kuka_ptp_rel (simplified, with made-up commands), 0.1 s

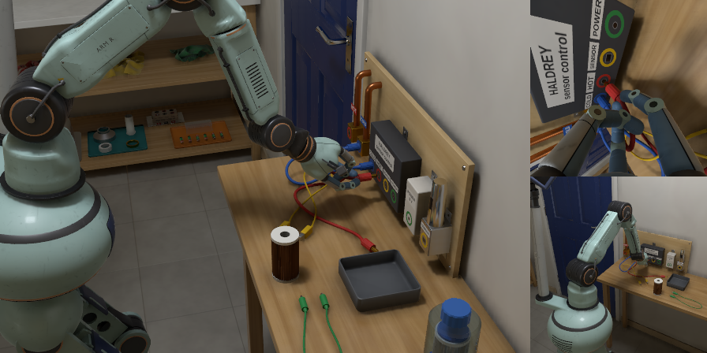R joints 17 39 115 150 35 36, 594 -127 79, 78 3 -63, -60 34 -72, 16, tips 0 26 111, 11 4 149, -9 4 149. Torso joints 277. Base. Camera -37 -1307 920, 28 80 -53, 93 -35 -3

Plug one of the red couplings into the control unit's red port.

GRIP(0.9)
